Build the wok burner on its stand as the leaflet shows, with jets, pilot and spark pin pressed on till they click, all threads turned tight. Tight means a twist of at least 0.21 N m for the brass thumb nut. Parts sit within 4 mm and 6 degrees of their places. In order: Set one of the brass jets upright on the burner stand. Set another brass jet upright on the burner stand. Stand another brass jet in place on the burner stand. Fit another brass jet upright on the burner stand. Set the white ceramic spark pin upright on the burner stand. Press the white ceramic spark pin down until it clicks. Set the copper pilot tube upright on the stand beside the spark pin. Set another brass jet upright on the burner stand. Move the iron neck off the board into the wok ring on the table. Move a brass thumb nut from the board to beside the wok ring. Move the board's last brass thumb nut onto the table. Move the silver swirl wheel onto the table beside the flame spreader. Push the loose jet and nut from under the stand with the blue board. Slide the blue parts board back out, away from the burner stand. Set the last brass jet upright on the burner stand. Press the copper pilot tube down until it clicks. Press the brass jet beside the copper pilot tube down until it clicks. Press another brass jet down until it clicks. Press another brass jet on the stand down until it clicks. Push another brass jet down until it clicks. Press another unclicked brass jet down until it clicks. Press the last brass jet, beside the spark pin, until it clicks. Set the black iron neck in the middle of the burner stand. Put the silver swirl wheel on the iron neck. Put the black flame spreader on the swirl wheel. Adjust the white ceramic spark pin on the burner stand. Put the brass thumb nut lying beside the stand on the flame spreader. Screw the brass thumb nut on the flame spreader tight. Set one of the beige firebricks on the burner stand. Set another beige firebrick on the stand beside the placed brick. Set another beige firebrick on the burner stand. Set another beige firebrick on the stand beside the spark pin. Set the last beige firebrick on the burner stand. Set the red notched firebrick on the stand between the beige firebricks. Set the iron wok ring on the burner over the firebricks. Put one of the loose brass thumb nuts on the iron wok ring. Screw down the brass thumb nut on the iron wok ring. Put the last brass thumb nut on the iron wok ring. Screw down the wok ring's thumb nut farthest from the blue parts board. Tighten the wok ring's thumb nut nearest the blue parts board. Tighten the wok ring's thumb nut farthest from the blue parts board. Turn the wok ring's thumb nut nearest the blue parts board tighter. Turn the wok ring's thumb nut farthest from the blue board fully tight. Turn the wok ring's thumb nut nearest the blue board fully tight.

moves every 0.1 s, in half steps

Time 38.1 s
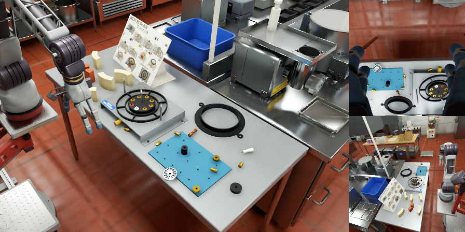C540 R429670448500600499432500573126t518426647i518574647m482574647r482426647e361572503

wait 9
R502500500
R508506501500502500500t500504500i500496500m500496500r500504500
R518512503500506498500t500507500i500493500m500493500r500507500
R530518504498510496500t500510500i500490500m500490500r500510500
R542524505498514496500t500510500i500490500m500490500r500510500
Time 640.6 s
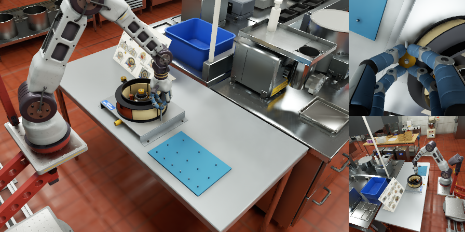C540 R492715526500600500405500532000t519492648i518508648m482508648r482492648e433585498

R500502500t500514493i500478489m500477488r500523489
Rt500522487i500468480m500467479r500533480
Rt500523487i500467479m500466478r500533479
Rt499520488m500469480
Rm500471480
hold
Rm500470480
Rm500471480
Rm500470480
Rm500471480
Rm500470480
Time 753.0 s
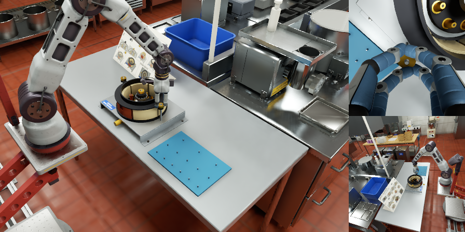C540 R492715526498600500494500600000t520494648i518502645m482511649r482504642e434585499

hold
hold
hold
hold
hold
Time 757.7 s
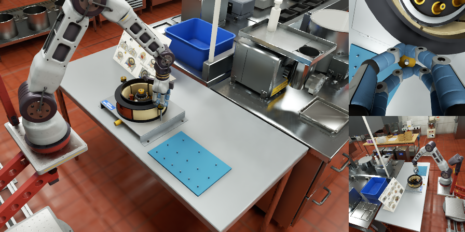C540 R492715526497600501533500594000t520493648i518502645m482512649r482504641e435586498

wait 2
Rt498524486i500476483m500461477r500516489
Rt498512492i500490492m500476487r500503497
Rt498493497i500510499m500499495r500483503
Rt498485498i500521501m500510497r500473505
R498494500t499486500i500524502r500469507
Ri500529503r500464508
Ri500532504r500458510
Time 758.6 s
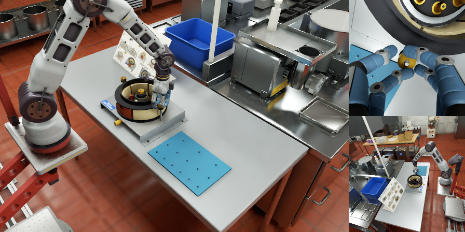C540 R492716526496600501534500594009t519478646i518502642m482521646r482504638e435586499

Ri500536504m500502500r500452509
Ri500540504r500446509
Ri500544504r500440509
Ri500548504r500437509
Ri500551504r500435509
Ri500552504r500434509
Ri500553504r500432509
Ri500554504r500431509
hold
Ri500555504
Ri500556504
Ri500557504
Ri500558505
Ri500559505
Ri500560504
hold
Ri500561504
Ri500562504
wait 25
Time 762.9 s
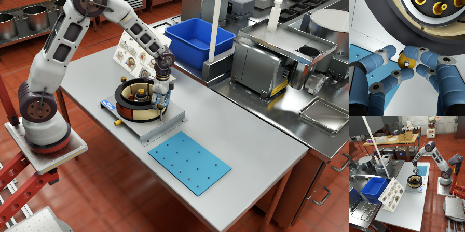C540 R492716526496600501533501595010t519477647i518503641m482523646r482504637e435586499

R498488502499512492500
R498488502499498492500
R498488500499484492500i500562504r500431509
R498488500499478492500
R494498498498480496500i500529501r500450504
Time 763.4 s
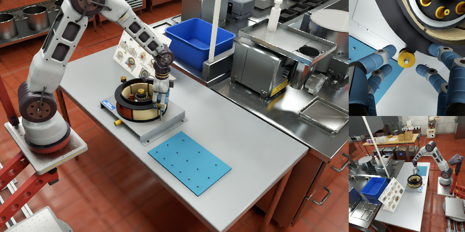C540 R493715526499600500518500598056t519477647i518548649m482523646r482451649e434585498

R498502502500488498500i500486499r500516499
Ri500475500r500533500
Ri500472498r500532499
Ri500480497
Ri500490499r500508499
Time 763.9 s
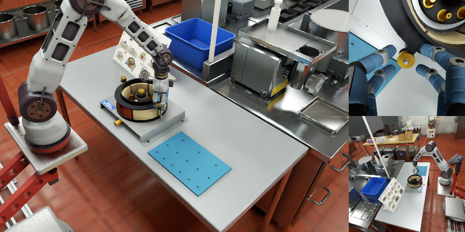C540 R492715526500600500513500599033t519477647i518525647m482523646r482474647e433585498

Ri500497500
R502502498
Ri500501500
hold
hold
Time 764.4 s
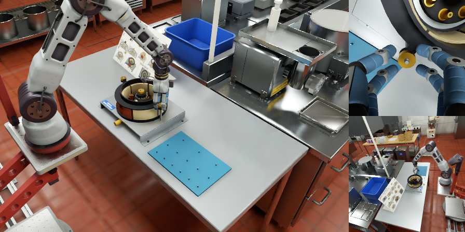C540 R493715526500600500513500599030t519477647i518522647m482523646r482477647e434585498

R500486500t500498500i500503500m500503501r500498500
R498470498t500494500i500506500m500506501r500494500
R491444493t500491500i500510500m500509500r500491500
R485422485t500489500i500511500m500511500r500489500
R472406476t500489500i500512500m500512500r500488500
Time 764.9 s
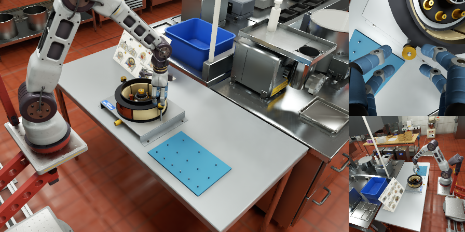C540 R491704524500600500513500599048t519468647i518531647m482531647r482469647e426580495

R464402468t500489500i500512500m500512500r500488500
R464406466
R468418468
R476442478
R485464487
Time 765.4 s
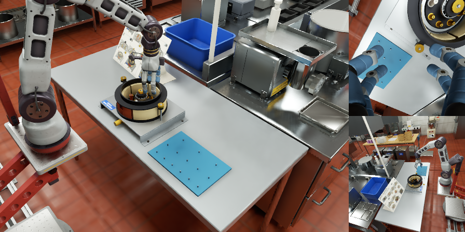C540 R482682516500600501513499599070t519457647i518543647m482542647r482457647e407572485

R494484494
hold
R500500500
hold
hold
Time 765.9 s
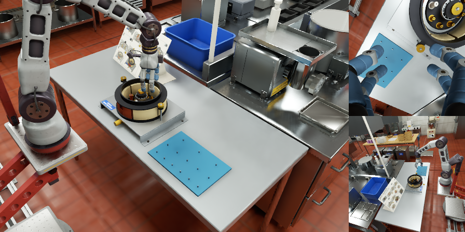C540 R481680516500600500513500599070t519457647i518543647m482543647r482457647e406571484

hold
hold
hold
hold
hold
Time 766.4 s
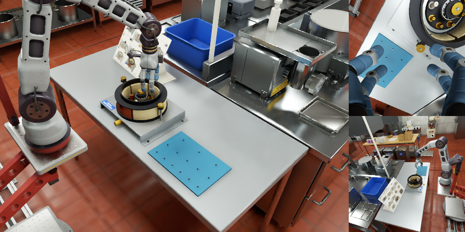C540 R481680516500600500513500599070t519457647i518543647m482543647r482457647e406571484

done
